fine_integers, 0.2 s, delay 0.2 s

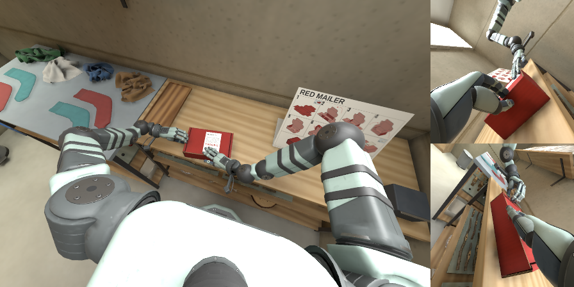R 355 89 810, 11 21 -97, 44 86 24, 25, tips 47 87 62, 22 121 81, 1 130 85, -14 121 82. L 410 272 845, 12 -68 -73, -11 72 -69, 12, tips 13 -27 105, 18 -51 105, 5 -52 105, -10 -52 102. Base. Head 18 62. Camera 111 18 1513, 44 14 -89, 30 -95 0
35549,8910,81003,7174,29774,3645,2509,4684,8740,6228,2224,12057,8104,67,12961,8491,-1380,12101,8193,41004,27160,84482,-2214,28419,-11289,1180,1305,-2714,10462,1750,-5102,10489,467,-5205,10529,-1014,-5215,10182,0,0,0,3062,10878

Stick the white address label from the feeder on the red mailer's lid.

35208,8791,80412,7002,30002,3193,985,4658,8682,6307,2216,12049,8113,835,11888,9565,-1234,11711,8589,41156,27324,84346,-2212,28436,-11306,0,1304,-2648,10475,1722,-4364,10269,440,-3708,9860,-1032,-5154,10233,-11,-26,-1,3088,10871
